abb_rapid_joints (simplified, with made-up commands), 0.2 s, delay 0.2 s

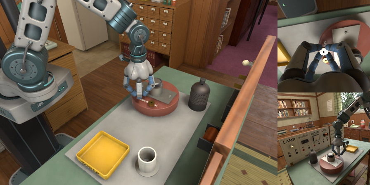R joints 5 -49 23 114 0 43 16, 483 233 103, 0 0 -100, 88 47 0, 21, tips 0 -19 157, 19 0 157, 0 20 158, -20 0 157. Torso joints 591. Camera 767 -296 584, -37 69 -63, 89 46 -3
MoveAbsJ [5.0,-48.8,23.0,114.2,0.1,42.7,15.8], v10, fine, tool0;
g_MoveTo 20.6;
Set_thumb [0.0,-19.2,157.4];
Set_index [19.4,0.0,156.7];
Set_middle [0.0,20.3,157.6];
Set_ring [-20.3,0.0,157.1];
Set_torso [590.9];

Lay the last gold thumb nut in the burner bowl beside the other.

MoveAbsJ [4.9,-48.8,26.4,115.1,0.1,38.3,15.9], v80, fine, tool0;
g_MoveTo 5.6;
Set_thumb [0.0,-8.4,152.4];
Set_index [4.6,0.0,148.9];
Set_middle [0.0,2.5,148.6];
Set_ring [-3.5,0.0,148.2];
